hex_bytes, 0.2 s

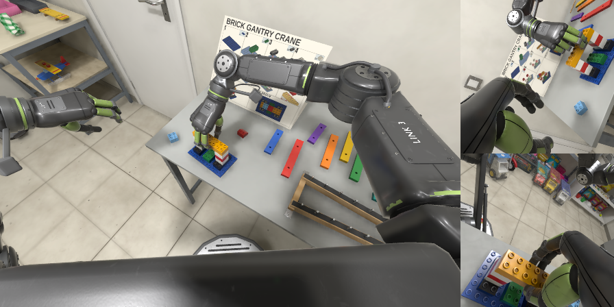R -60 455 341, -1 100 0, -65 -1 -76, 26, tips 15 25 124, 25 65 125, 7 66 124, -10 43 56, -22 42 50. L -325 351 321, 7 88 46, -86 29 -43, 44, tips 15 -17 124, 24 -76 125, 6 -77 125, -10 -40 66, -21 -39 59. Base. Head -3 57. Camera 1358, 0 84 54, 100 0 0

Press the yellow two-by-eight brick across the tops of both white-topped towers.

800800800800800800E3180080080080080080080080080080080080080080080080080080080080080089C800800800800800800800800800800800800800800800800800800800800
